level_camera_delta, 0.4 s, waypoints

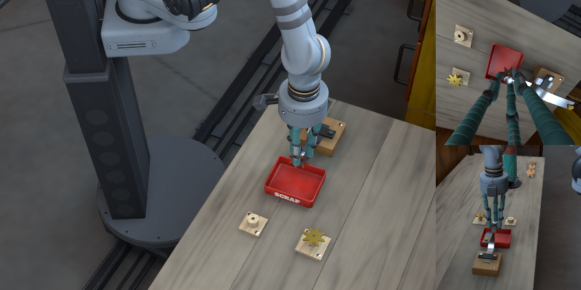R 114 1109 902, 0 100 1, -59 0 81, 29. Base. Camera 1212, -5 76 64, 100 6 0

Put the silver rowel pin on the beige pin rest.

R500500500499599501500 B500500500
